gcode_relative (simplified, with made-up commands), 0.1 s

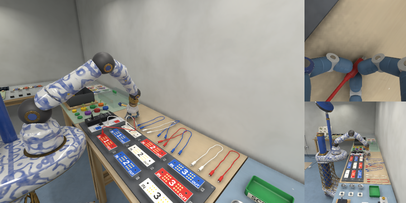R 595 127 7, 12 43 -90, 96 18 21, 10, tips 0 -13 132, 11 6 128, -11 7 132. Base. Camera 53 -718 538, 62 69 -37, 75 -66 1

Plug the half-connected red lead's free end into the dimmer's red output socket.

G91 G1 X0.0 Y0.0 Z0.0 A0.0 B0.0 C0.0 S0.0
M100 (index) 1.4 1.1 1.3
